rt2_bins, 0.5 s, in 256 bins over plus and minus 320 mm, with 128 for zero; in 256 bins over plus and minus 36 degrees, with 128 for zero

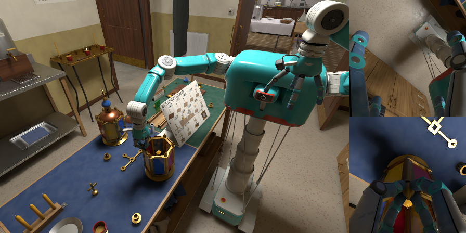R 554 -456 997, 0 0 -100, -98 18 0, 10, tips 0 -12 123, 13 0 123, 0 12 122, -11 0 123. L 412 68 1359, 0 0 -100, 0 -100 0, 126, tips 0 73 123, 73 0 123, 0 -73 123, -73 0 123. Base. Camera 1017 -3 1645, -69 -40 -60, -50 87 -1

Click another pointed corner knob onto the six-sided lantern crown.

0 128 128 128 128 128 128 255 128 129 127 126 128 126 128 126 126 130 128 126 128 128 128 128 128 128 0 128 128 128 128 128 128 128 128 128 128 128 128 128 128 128
